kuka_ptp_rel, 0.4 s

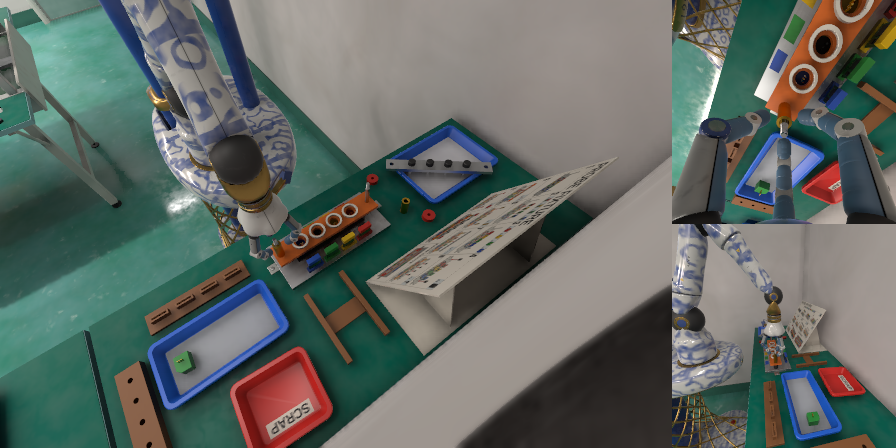R joints -3 14 -6 130 2 37 -5, 392 -14 108, -1 0 -100, 100 0 -1, 37, tips 0 -27 147, 24 13 147, -23 13 147. Torso joints 519. Base. Camera 746 -61 678, -46 26 -85, 57 82 -5

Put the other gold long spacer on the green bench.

PTP_REL {A1 0.45, A2 4.31, A3 0.46, A4 1.01, A5 0.86, A6 -5.30, A7 -0.74}
GRIP(37.0)
